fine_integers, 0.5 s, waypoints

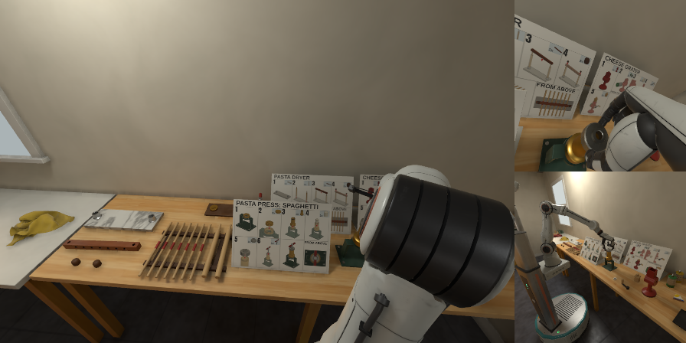R 438 -454 224, 0 1 -100, 62 -79 0, 31, tips 23 32 176, 21 106 178, 9 63 94, -14 60 83, -31 58 75. Base. Camera 27 131 813, 82 -23 -53, -27 -96 0
43797,-45395,22449,-29624,-10242,-95,3066,2268,3238,17637,2130,10569,17761,904,6299,9358,-1415,5960,8275,-3089,5837,7516,0,0,0

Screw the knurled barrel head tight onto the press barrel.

44146,-45361,22258,-30399,-7803,-74,1539,2602,5953,16975,2344,8385,17370,905,6351,9112,-1454,6049,8091,-3017,5889,7376,-4,-13,-3
